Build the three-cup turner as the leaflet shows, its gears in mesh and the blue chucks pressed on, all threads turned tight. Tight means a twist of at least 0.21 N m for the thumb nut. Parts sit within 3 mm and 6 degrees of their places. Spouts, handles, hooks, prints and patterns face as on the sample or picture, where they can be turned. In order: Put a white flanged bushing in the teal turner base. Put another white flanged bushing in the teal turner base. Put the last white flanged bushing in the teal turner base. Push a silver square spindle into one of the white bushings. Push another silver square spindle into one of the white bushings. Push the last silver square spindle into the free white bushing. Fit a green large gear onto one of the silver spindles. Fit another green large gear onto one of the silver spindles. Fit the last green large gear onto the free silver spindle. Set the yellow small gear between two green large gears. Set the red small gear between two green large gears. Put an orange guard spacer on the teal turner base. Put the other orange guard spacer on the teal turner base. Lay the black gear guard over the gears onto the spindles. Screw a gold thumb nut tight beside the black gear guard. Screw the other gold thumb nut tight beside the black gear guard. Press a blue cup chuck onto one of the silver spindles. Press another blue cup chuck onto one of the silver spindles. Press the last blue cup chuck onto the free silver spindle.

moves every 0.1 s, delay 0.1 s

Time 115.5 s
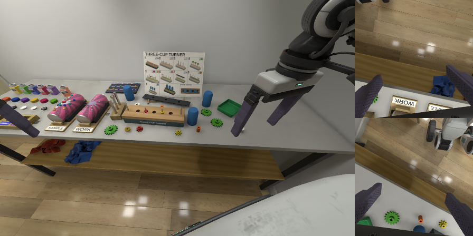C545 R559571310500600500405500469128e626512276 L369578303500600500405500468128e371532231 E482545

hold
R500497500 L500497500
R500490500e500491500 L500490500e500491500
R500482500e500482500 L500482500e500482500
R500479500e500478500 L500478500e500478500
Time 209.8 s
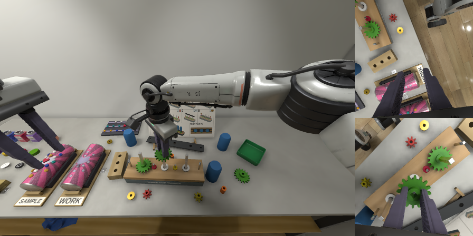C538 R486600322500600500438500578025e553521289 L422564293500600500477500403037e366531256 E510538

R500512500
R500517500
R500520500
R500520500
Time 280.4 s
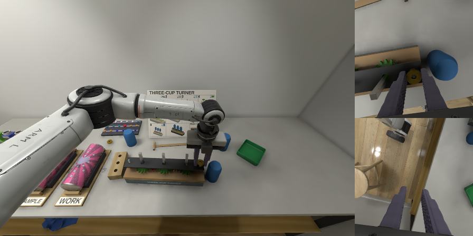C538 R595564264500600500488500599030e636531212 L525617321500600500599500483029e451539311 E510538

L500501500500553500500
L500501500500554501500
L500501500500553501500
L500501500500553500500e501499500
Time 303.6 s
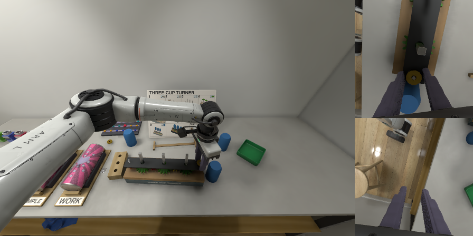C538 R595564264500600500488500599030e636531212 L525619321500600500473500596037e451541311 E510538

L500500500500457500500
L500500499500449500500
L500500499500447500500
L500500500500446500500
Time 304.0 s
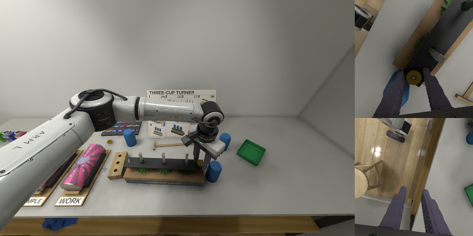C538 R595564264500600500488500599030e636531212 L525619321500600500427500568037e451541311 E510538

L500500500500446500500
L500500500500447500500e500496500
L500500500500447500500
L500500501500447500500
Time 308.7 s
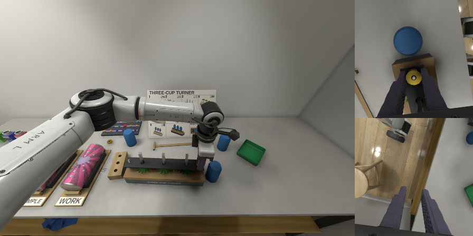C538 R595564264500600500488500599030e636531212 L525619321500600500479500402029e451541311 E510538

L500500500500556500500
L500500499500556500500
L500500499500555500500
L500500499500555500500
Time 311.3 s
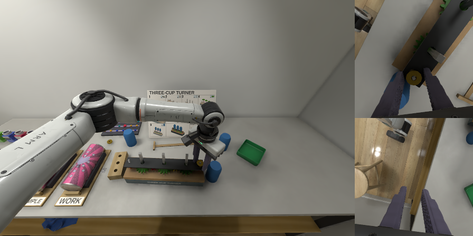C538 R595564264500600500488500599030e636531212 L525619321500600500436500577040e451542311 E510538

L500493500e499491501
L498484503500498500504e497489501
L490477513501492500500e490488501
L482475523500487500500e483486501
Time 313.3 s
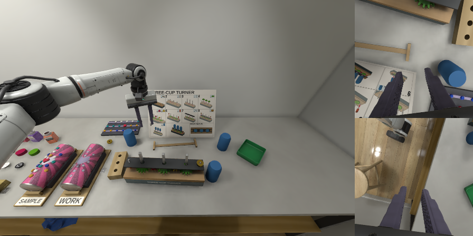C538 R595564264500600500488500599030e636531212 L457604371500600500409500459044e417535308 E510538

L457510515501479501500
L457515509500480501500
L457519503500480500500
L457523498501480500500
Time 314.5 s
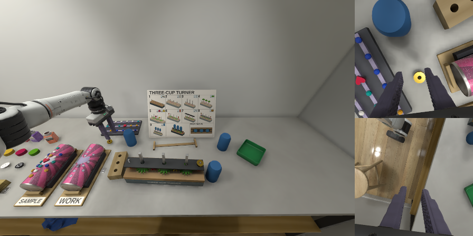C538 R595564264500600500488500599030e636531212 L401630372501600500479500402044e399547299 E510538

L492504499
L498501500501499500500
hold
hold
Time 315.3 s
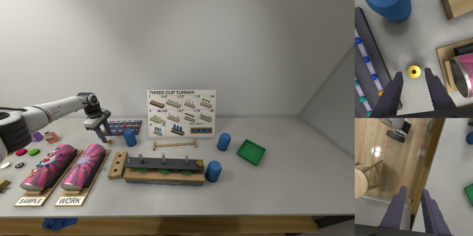C538 R595564264500600500488500599030e636531212 L396636372500600500486500401044e398550299 E510538

L500515500
L500508500
hold
L501501500
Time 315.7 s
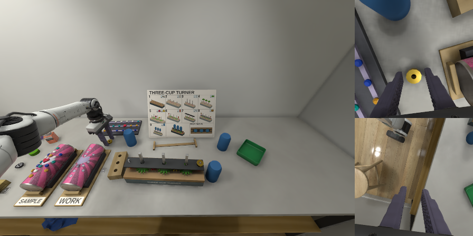C538 R595564264500600500488500599030e636531212 L396642372500600500486500401044e401553299 E510538

L500500500500500500460
L500500500500500500460
L500500500500500500460
hold
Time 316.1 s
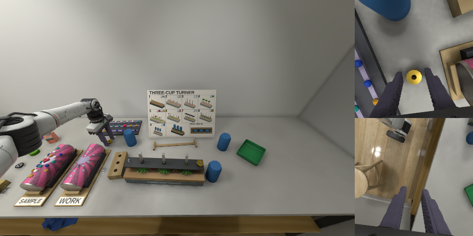C538 R595564264500600500488500599030e636531212 L396642372500600500486500401044e401553299 E510538

hold
L500500500500500500490
L500500500500500500490
L500500500500500500490
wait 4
L501489500500499500500
L503477499500497500500
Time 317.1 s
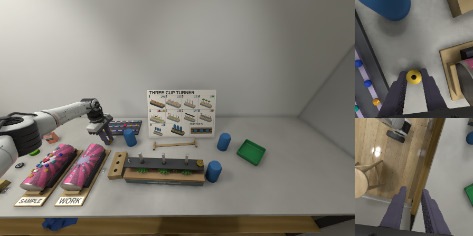C538 R595564264500600500488500599030e636531212 L396642372500600500486500401029e401553299 E510538

L506463498500494500500
L510454497499491500500
L512452496499489500500
L514455495500488500500
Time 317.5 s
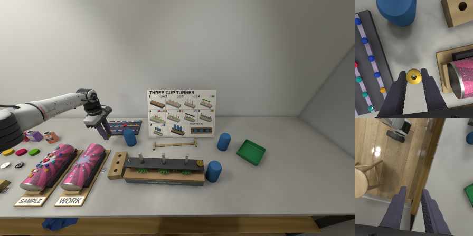C538 R595564264500600500488500599030e636531212 L399627371500600500495500400029e395545297 E510538

L518462491500486500500
L523470487499485499500
L529480482499483499500
L535488478500482500500
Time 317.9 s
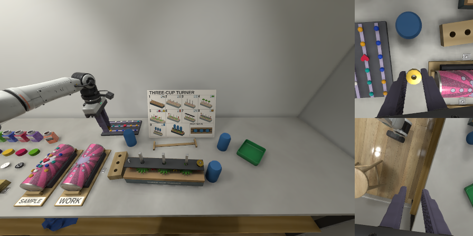C538 R595564264500600500488500599030e636531212 L407610367500600500516500401029e391537294 E510538

L539494474500480500500
L541498472500479499500e494494494
L540501470499479499500
L537501468499479499500
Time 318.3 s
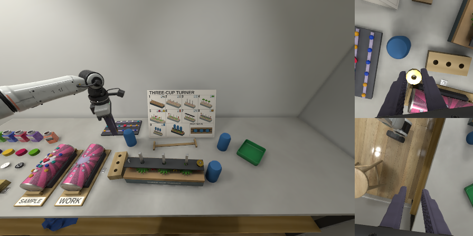C538 R595564264500600500488500599030e636531212 L424607356499600501544501410029e387535290 E510538

L530500463499479499500
L523500459499479499500
L516500457500480500500
L511500458500481500500
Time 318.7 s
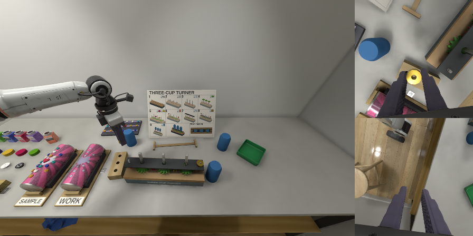C538 R595564264500600500488500599030e636531212 L437607340500600501570501429029e384535287 E510538

L507500468499486499500
L504500480499491499500
L502500491
L500500498499499500500
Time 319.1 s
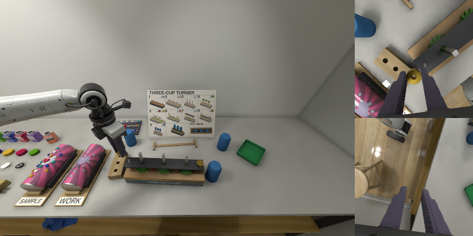C538 R595564264500600500488500599030e636531212 L441607326500600501584501446029e380535282 E510538

L500500500
hold
hold
L504503499
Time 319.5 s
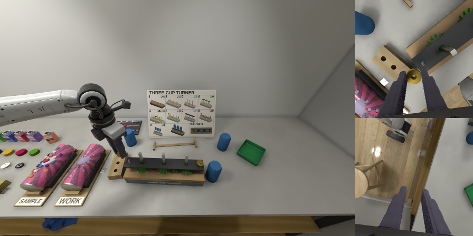C538 R595564264500600500488500599030e636531212 L441607325500600500584500447029e380535282 E510538

L509507498
L513511497
L514512497e508499509
L510511499500500500500
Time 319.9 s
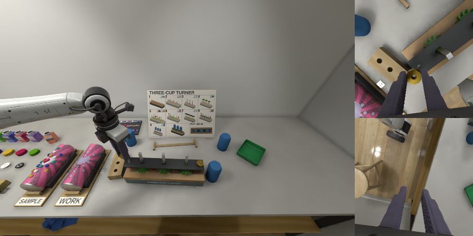C538 R595564264500600500488500599030e636531212 L445610324500600500584500446029e381536284 E510538

L504508500
L501507499
L500506500
L500504500
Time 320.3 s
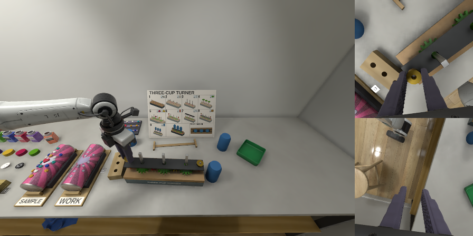C538 R595564264500600500488500599030e636531212 L447614324500600500584500447029e383536286 E510538

L500502500
L500501500
hold
hold
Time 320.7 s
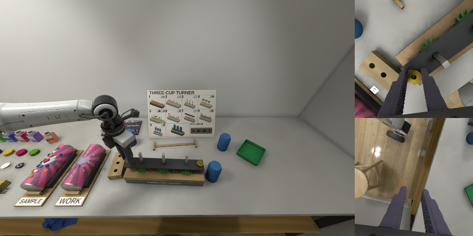C538 R595564264500600500488500599030e636531212 L447616324500600500584500446029e383537287 E510538

L500501500
L500502500
L500503500
L500504500
L500504500
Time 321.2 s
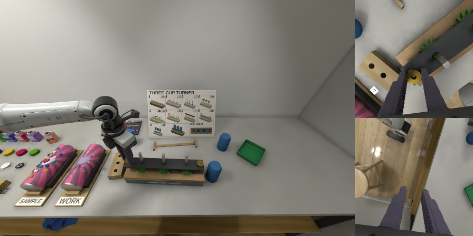C538 R595564264500600500488500599030e636531212 L447616324500600500584500446029e383537287 E510538

L500503500
hold
hold
L500502500500524500500
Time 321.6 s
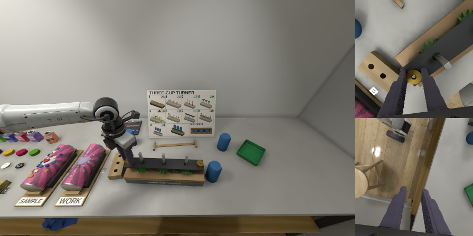C538 R595564264500600500488500599030e636531212 L447617324500600500584500447029e383537287 E510538

L500502500500548500500
L500502500500556500500
L500502500500557500500e499498499
L500502500500558500500
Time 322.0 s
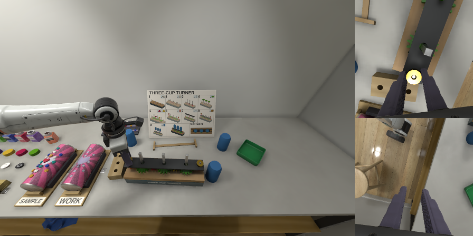C538 R595564264500600500488500599030e636531212 L447617324500600500532500405029e383538287 E510538

L500502500500558500500
L500502500499557500500
L500502500499557500500e501498501
L500502500500557500500
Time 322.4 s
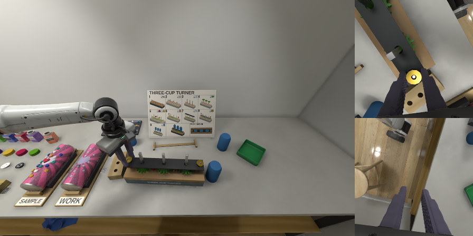C538 R595564264500600500488500599030e636531212 L447617324500600500448500414029e383538287 E510538

L500502500500557500500
L500502500500557500500
L500502500500558500500
L500502500500558500500e502497501
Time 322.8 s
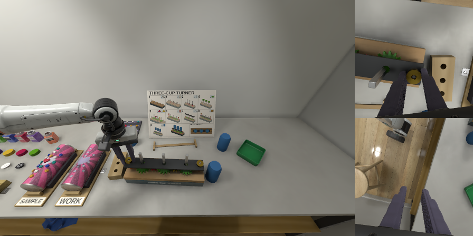C538 R595565264500600500488500599030e636531212 L447618324500600500401500484029e383538287 E510538

L500502500500557500500
L500502500500557501500
L500502500500553500510
L500502500500533500508
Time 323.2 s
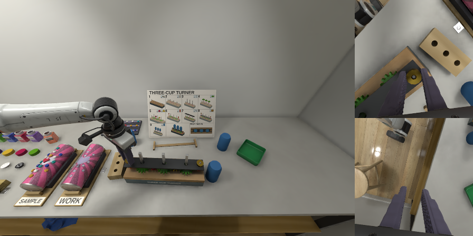C538 R595564264500600500488500599030e636531212 L447617324500600500424500565029e383537287 E510538

L500502500500512501500
hold
L500500500500496500500
L500500500500476500500
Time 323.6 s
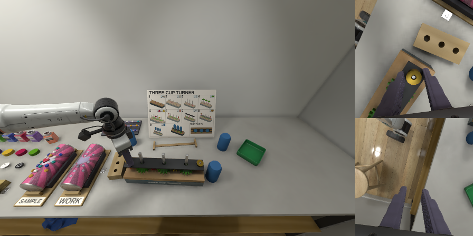C538 R595564264500600500488500599030e636531212 L447618324500600500437500578037e383537287 E510538

L500500500500454500500e500498500
L500500500500445500500
L500500500500443500500
L500500500500443500500
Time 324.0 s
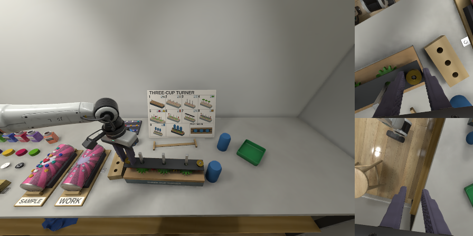C538 R595564264500600500488500599030e636531212 L447618324500600500402500521037e383537287 E510538

L500500500501443500500e499499499
L500500500500443500500
L500500500500443500500
L500500500500443500500
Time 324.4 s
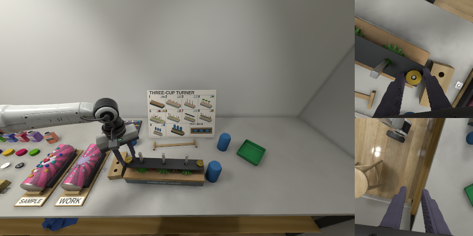C538 R595564264500600500488500599030e636531212 L447618324500600500421500438037e383537287 E510538

L500500500500443500500e499497499
L499500500500442500500
L500500500501443500500
L500500500500443500500
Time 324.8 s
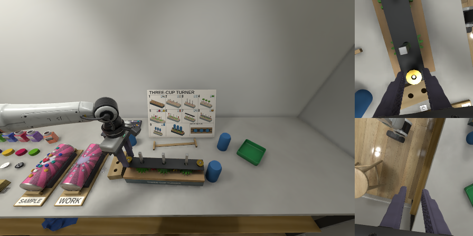C538 R595564264500600500488500599030e636531212 L447617324500600500498500400037e383537287 E510538

L500500500500443500500
L500500500500443500500e500499500
L500500500500443500500
L500500500501443500500
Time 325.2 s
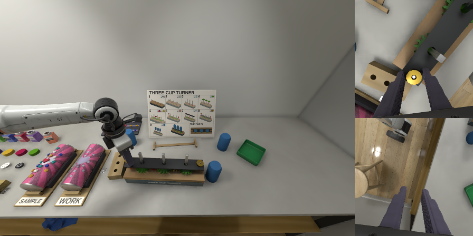C538 R595564264500600500488500599030e636531212 L447618324500600500575500434037e383538287 E510538

L500501500501443500500
L500500500500443500500e499498499
L500500500500443500500
L500500500500443500500
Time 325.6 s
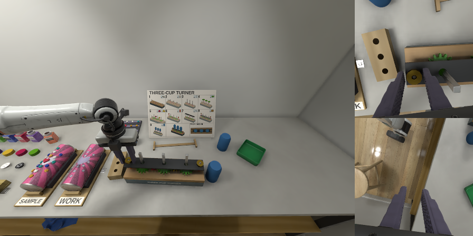C538 R595564264500600500488500599030e636531212 L447618324500600500599500516037e383538286 E510538

L500500500500443500500
L500500500500443500500e500499500
L500500500500443500500
L500500500500443500500
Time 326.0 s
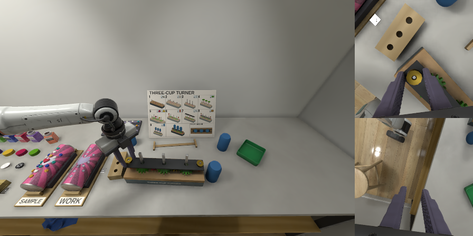C538 R595564264500600500488500599030e636531212 L447618324500600500551500586037e383539286 E510538

L500500500500447500463
L500500500500467500500
hold
hold
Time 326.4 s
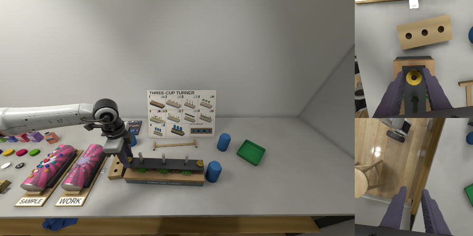C538 R595564264500600500488500599030e636531212 L447618324500600500491500600037e383539286 E510538

L500500500500500500500
hold
L500500500500504500500e501496500
L500500500500524500500e500496500
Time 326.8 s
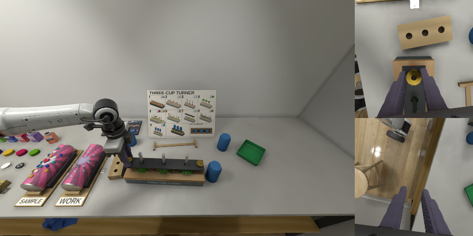C538 R595564264500600500488500599030e636531212 L447618324500600500492500600029e383539286 E510538

L500500500500546500500
L500500500500555500500
L500500500500557500500
L500500500500557500500e502496501
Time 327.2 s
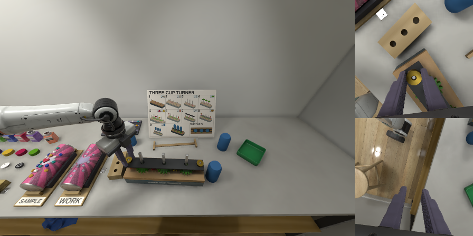C538 R595564264500600500488500599030e636531212 L447618324500600500557500582029e383538286 E510538

L500500500500557500500
L500500500500557500500
L500500500500557500500
L500500500500557500500
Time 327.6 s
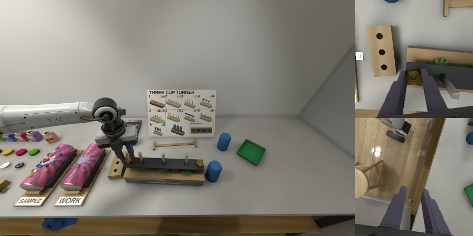C538 R595564264500600500488500599030e636531212 L447618324500600500600500509029e383537286 E510538

L500500500500557500500e500498500
L499500500500558500500
L499500500500558500500
L499500500500557500500
